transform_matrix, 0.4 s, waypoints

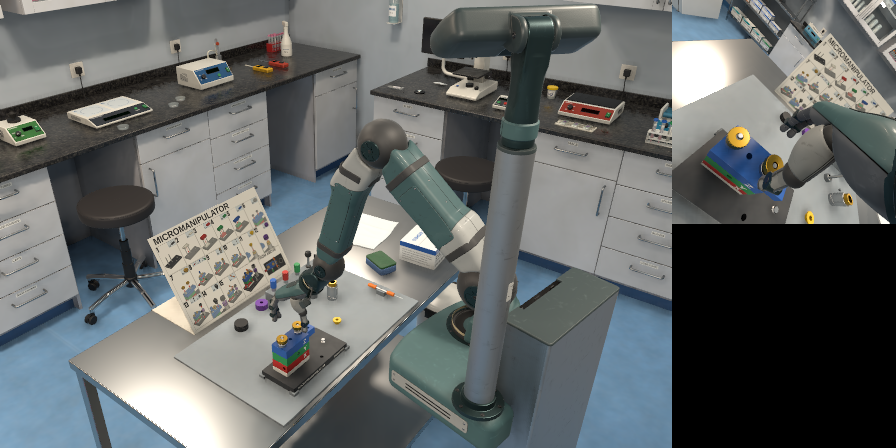R 535 127 139, 0 0 -100, 97 23 0, 75, tips 15 2 124, 24 92 125, 7 92 125. Base. Camera -471 874 1125, 65 -58 -49, -67 -74 0
matrix: -0.227 0.974 -0.005 0.535 0.974 0.227 0.001 0.127 0.002 -0.004 -1.000 0.139; gripper: 0.075; thumb: 0.015 0.002 0.124; index: 0.024 0.092 0.125; middle: 0.007 0.092 0.125
base: 0.000 0.000 0.000

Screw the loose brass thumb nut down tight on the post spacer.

matrix: -0.242 0.970 -0.004 0.573 0.970 0.242 -0.002 0.142 -0.001 -0.004 -1.000 0.139; gripper: 0.074; thumb: 0.015 0.003 0.125; middle: 0.006 0.092 0.125
